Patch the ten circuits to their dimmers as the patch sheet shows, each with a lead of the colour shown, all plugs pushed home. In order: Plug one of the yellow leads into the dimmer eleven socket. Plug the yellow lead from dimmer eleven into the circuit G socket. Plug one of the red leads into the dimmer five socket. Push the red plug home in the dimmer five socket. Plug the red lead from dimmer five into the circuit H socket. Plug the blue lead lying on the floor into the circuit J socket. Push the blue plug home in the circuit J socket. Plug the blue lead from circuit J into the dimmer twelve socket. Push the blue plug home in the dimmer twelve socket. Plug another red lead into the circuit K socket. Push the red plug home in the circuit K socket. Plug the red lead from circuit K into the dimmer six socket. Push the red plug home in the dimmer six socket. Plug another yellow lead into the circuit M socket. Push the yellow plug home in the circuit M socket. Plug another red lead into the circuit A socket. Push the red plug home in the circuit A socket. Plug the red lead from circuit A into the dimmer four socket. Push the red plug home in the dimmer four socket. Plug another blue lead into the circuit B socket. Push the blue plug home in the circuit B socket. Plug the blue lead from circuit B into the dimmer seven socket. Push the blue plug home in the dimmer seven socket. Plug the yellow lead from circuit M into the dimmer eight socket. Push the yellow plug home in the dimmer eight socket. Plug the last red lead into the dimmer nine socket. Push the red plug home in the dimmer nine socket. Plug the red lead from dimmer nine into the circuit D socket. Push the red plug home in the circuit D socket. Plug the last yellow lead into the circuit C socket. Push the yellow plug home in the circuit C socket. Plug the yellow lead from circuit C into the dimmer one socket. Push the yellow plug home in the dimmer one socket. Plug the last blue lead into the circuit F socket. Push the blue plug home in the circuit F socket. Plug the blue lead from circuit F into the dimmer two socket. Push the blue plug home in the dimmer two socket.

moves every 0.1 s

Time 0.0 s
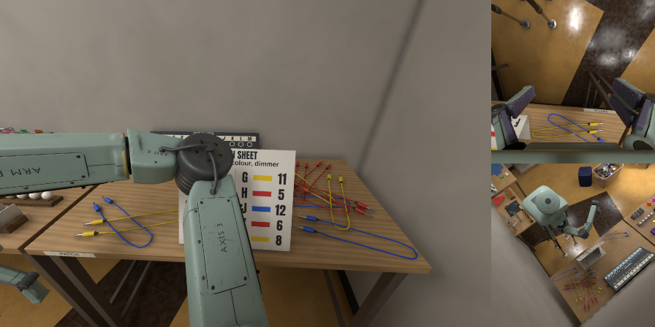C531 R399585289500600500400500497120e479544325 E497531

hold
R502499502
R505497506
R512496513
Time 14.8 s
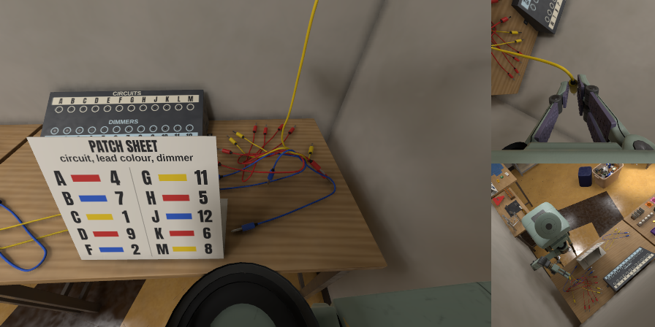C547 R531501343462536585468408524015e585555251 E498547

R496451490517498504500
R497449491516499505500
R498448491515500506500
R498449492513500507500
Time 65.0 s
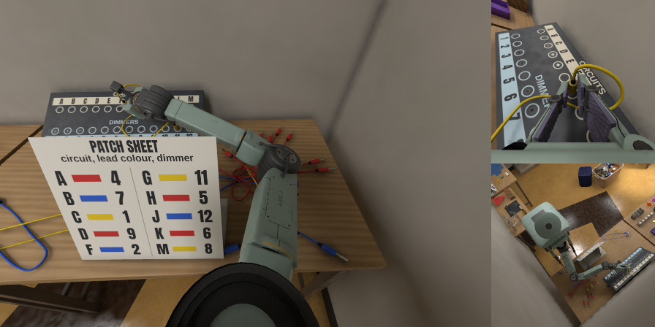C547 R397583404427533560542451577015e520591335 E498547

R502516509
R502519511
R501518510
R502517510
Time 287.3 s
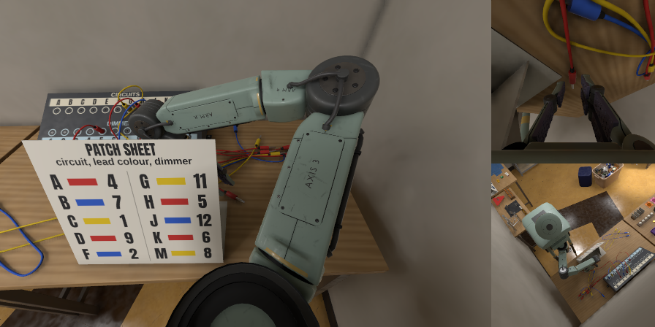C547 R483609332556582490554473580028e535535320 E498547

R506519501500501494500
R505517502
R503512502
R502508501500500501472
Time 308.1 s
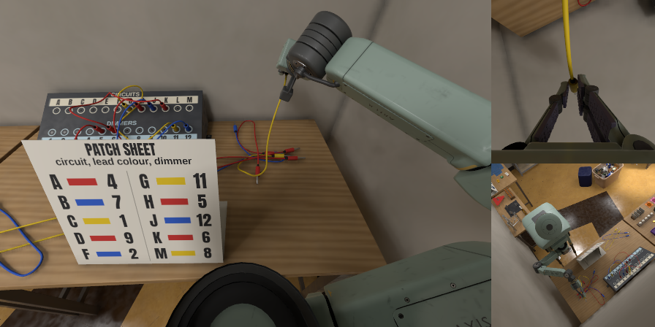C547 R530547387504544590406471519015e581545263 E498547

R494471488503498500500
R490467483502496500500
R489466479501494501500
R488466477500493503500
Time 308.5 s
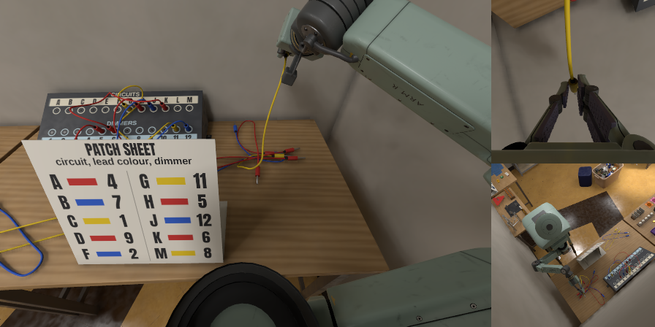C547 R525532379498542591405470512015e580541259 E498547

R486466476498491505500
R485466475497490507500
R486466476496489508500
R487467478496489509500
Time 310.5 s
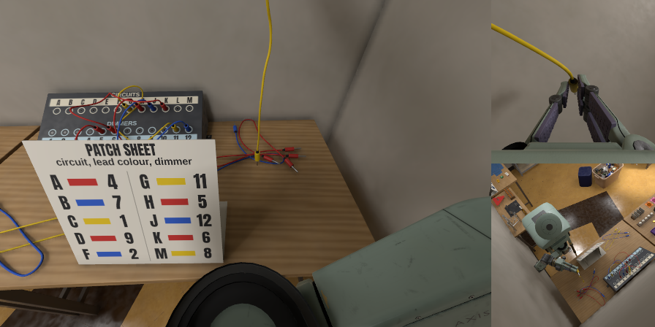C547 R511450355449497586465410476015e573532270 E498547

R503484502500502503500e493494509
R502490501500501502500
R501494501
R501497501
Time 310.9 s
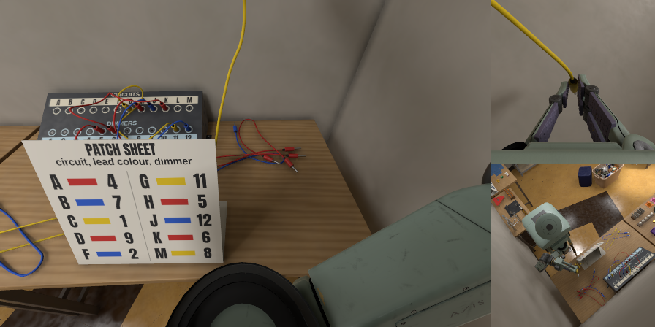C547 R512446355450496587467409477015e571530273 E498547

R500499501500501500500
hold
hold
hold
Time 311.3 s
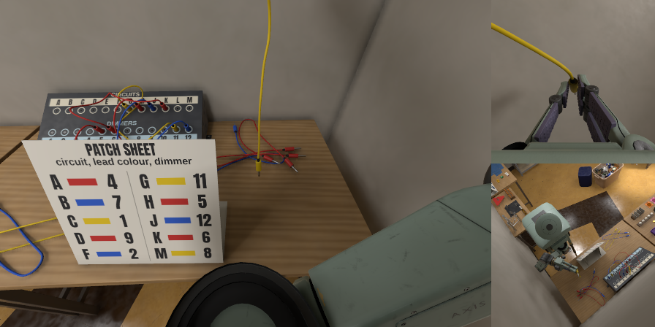C547 R512446355451496587467409477015e571529272 E498547

hold
hold
hold
hold
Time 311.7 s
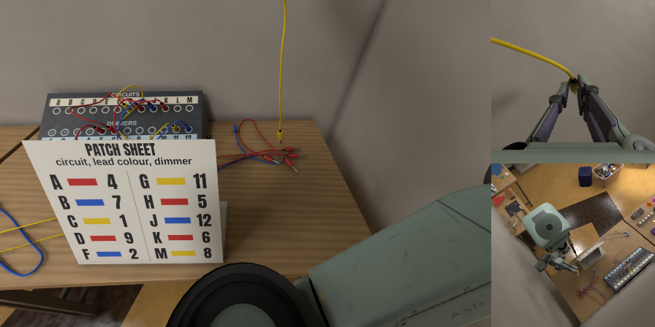C547 R512446355451496587467409477015e571529272 E498547

hold
hold
hold
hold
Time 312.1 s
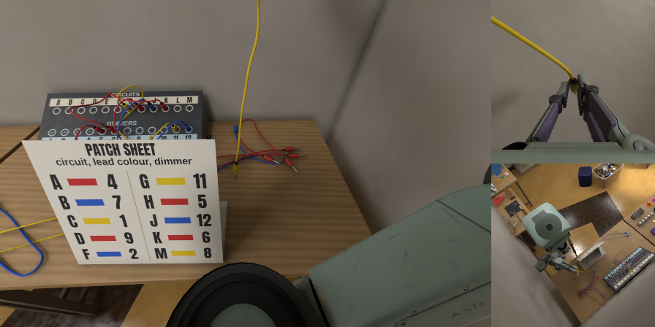C547 R512446355451496587467409477015e571529272 E498547

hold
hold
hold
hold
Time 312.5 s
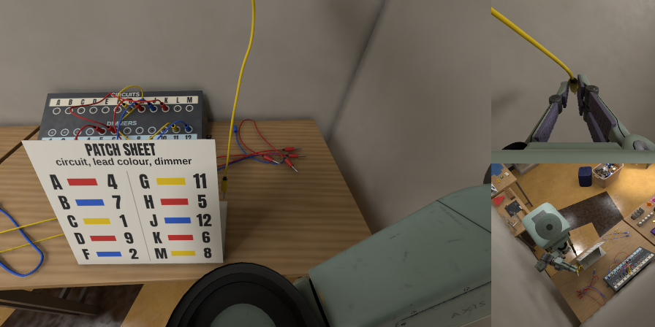C547 R512446355451496587467409477015e571529272 E498547

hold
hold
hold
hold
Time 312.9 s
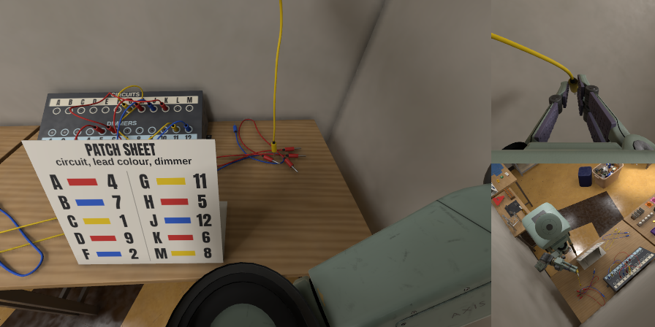C547 R512446355451496587467409477015e571529272 E498547

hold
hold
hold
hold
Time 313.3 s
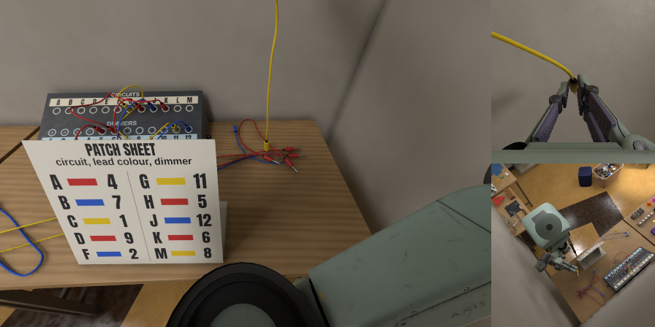C547 R512446355451496587467409477015e571529272 E498547

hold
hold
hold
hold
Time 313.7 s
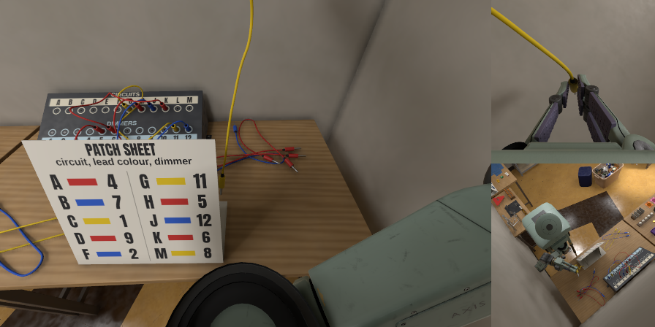C547 R512446355451496587467409477015e571529272 E498547

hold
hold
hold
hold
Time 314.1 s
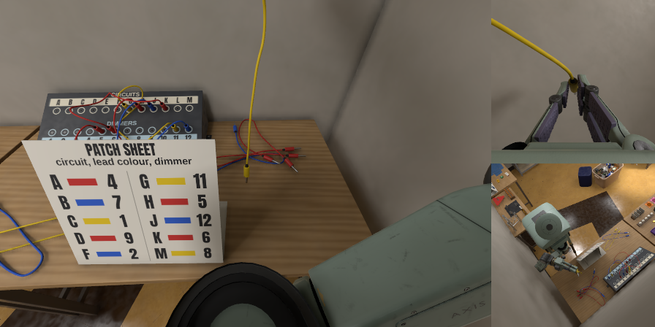C547 R512446355451496587467409477015e571529272 E498547

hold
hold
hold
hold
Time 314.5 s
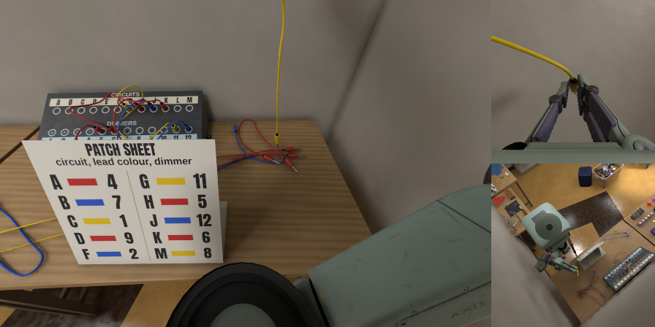C547 R512446355451496587467409477015e571529272 E498547

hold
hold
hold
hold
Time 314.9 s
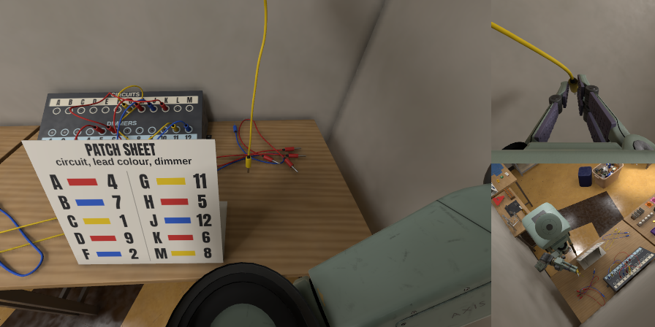C547 R512446355451496587467409477015e571529272 E498547

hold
R501500500
R506500501
R512499502
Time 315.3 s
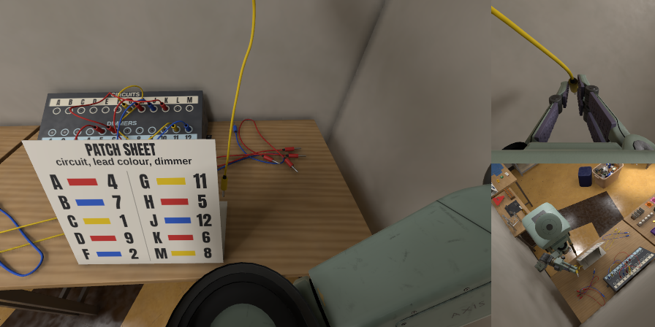C547 R513446355451496587467409477015e571529272 E498547

R523502503499502498500
R532508504498505495500
R537520506496509491500e505507499
R536532507493513487500e506507495
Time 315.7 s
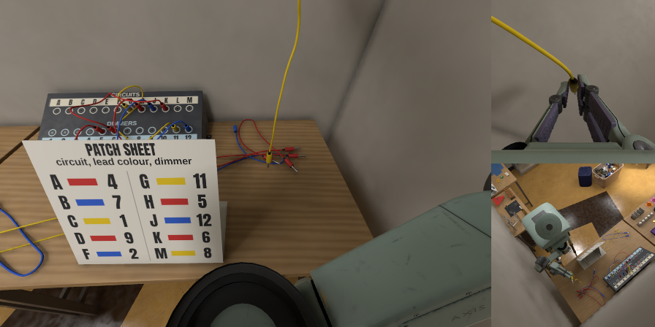C547 R528452357460504591456412485015e572532272 E498547

R530541507492515485500
R523547506490515484500
R514552506487511487500
R506557507485508489500
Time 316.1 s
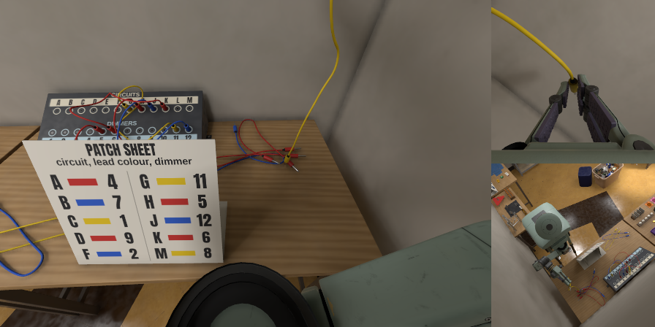C547 R536471360479523595438421506015e576534264 E498547

R498558507483502493500
R491558507481497496500
R486555507479493500500
R482550507478492503500
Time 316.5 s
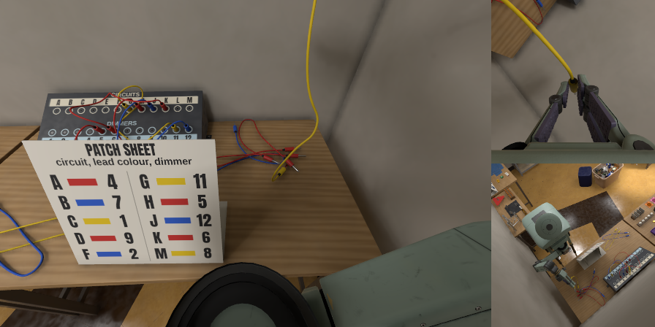C547 R532498363478552582433430526015e577537265 E498547

R477547506478491505500
R475545506478490506500
R473542506478490507500
R470539506478492508500
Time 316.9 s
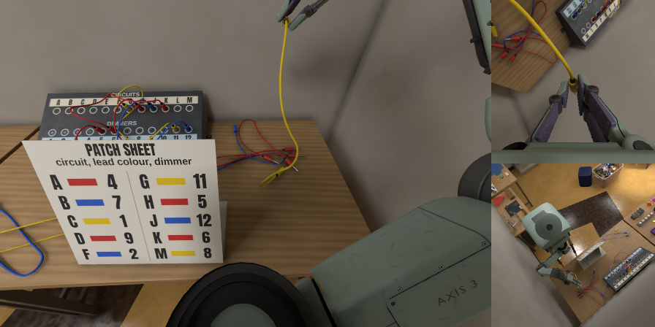C547 R522516366463571560435434538015e575539276 E498547

R467538507478494510500
R465536508479496511500
R462534508480498513500
R460531509482502514500
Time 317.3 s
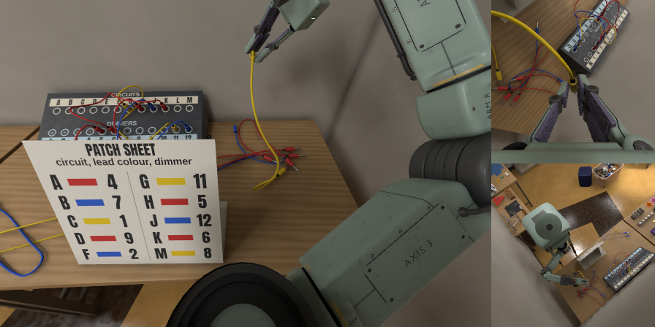C547 R507532369447578533443438555015e571544289 E498547

R459527509484507516500
R459524509486510518500
R462520509489513518500
R463517510490516518500
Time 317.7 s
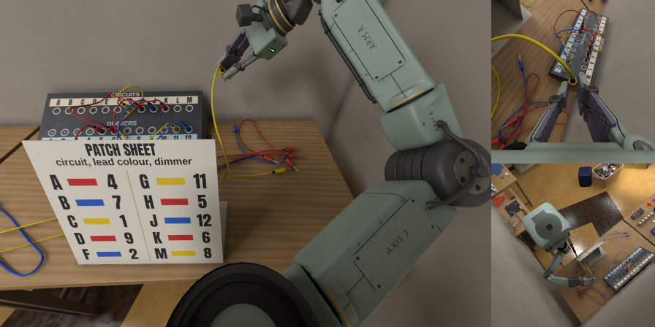C547 R487544374430567526473441576015e571554296 E498547

R464514511492518519500
R464512511494519519500
R463511512495518518500e505508495
R460511513496518518500
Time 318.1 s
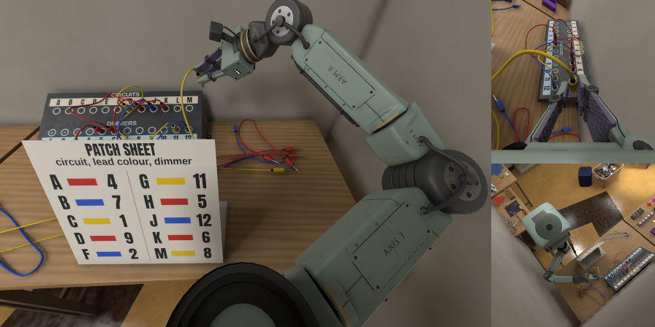C547 R472549379424552538506446584015e572559296 E498547

R459512515497516516500
R460512516498513513500
R467514516500508509500
R476515515
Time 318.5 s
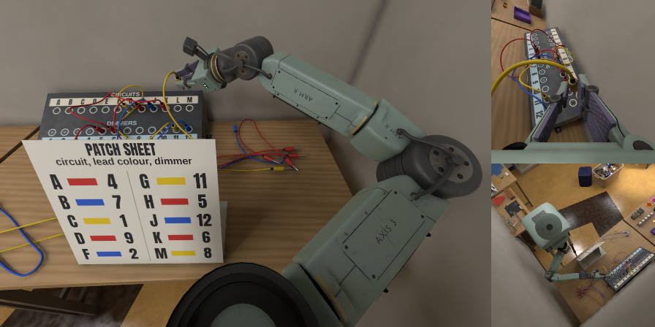C547 R454556387423538551532453583015e569556299 E498547

R487513512501501501500
R495510508
R499506504
R500503502
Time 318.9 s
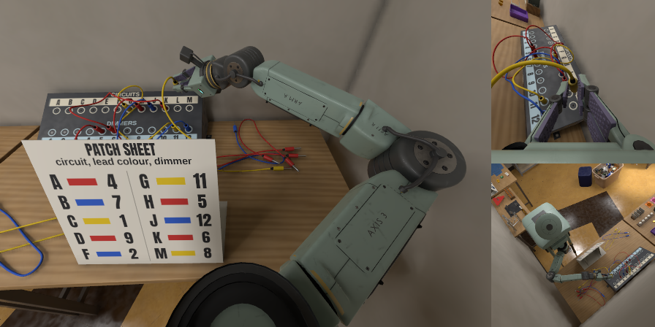C547 R452560390423538552532453582015e567557302 E498547

hold
hold
hold
hold
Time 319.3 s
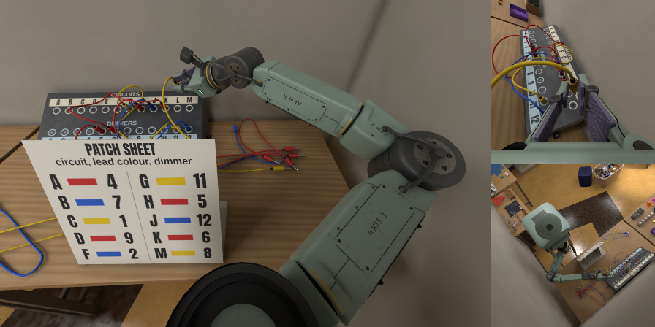C547 R452560390423538552532453582015e567557302 E498547

hold
R500503502498501499500
R500506504496501499500
R500511507496501499500
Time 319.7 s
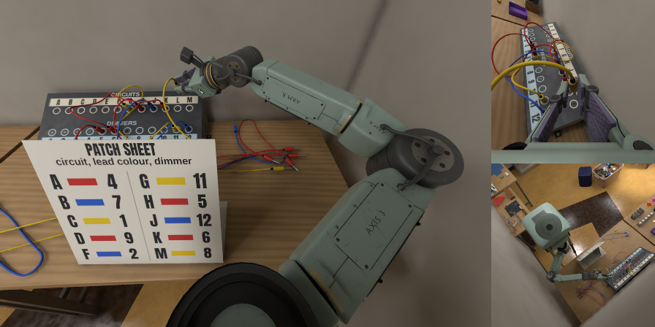C547 R452562392424540551533455583015e566556303 E498547

R500516509496501498500
R499519511496501498500
R499521513496501499500
R499521513497500499500
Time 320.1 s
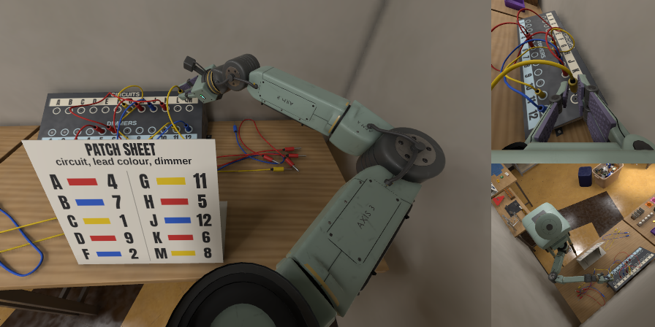C547 R452571397426545550533460586015e564558307 E498547

R500519511
R500516509
R500512507
R500510505
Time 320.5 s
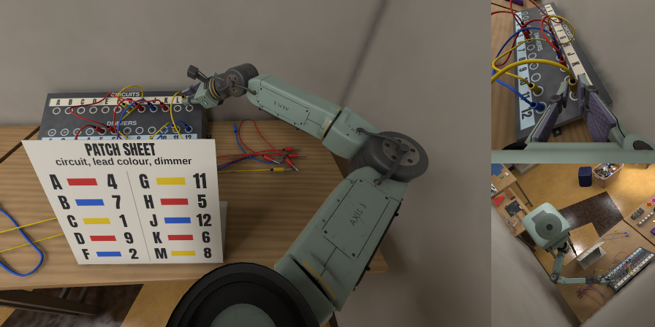C547 R452578400426546549532460586015e563562309 E498547

R500509505
R500510506
R501512507
R502513507
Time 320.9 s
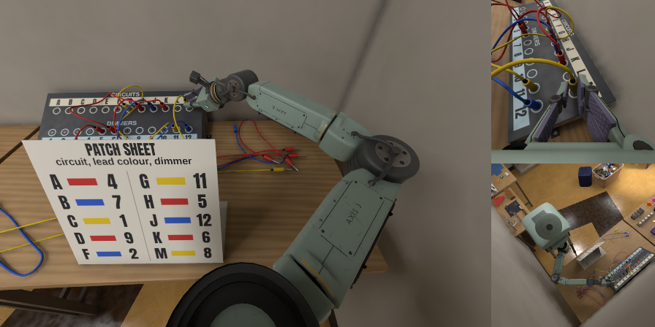C547 R452582403425545549532460586015e562566311 E498547

R503514507
R502511505
hold
hold
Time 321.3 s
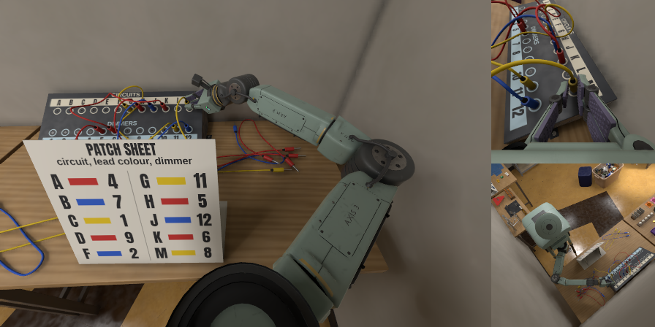C547 R452583404425544549532460586015e562568311 E498547

hold
R501505502
R501503501
R501501500
R501500500499501499510
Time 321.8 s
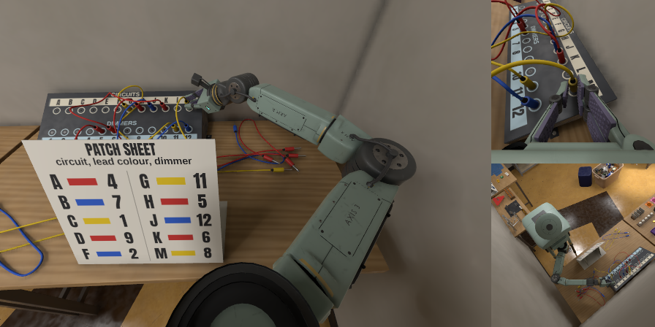C547 R452583404425545549532460586015e562567311 E498547

R501500500499501499507
hold
R499500499500500500500
R499499499
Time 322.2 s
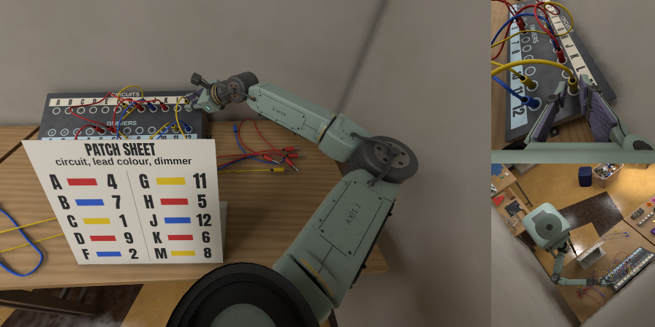C547 R452583403426546549533460586022e562566311 E498547

R497494498
R495488496
R493486494
R493486494
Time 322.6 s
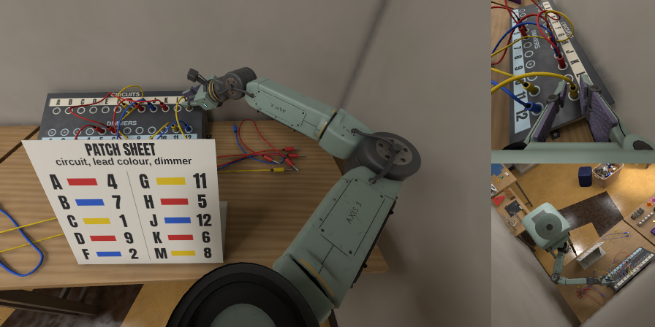C547 R450579402426545550533460586022e561563311 E498547

R494487495
R494488496
R496492497
hold
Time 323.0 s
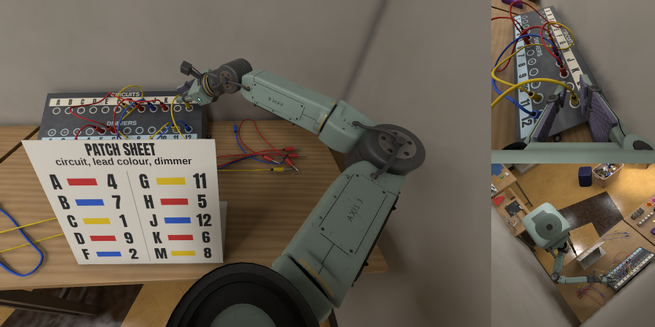C547 R448574400426546549533460586022e560559311 E498547

hold
R500500500500500500488
hold
hold
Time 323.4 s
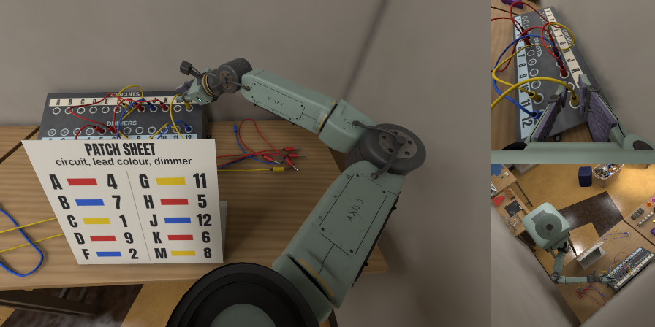C547 R448574400426546549533460586018e560559311 E498547

hold
hold
R501503502
R502506504
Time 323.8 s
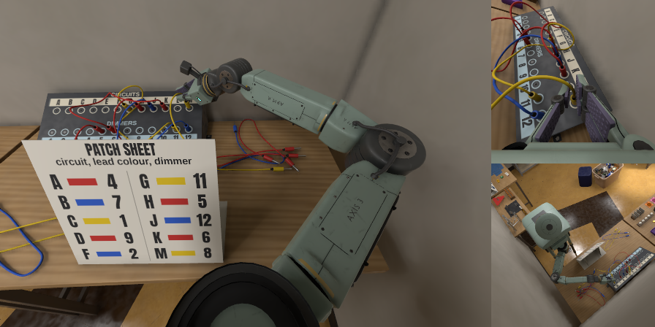C547 R448574400426546549533460586010e560560311 E498547

R502510505
R502512506
R502515507
R501519509
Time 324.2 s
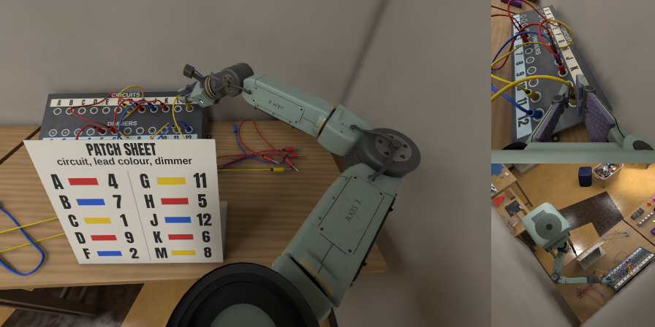C547 R448576402425544550533459585010e560563312 E498547

R501522510
R501518508
R501517507
hold
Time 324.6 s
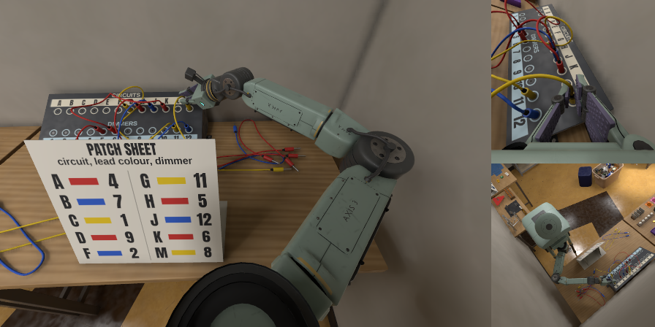C547 R448578404425543550533459585009e560565313 E498547

hold
R501511504
R501505502
R501502501
